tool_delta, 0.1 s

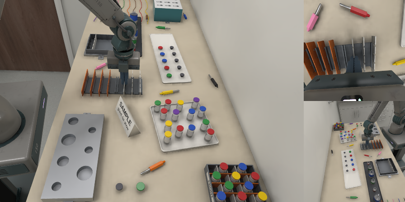R -65 556 634, 0 100 1, 100 0 4, 1. Camera 587, 5 72 69, 100 -7 0

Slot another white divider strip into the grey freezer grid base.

R503499476500500500499
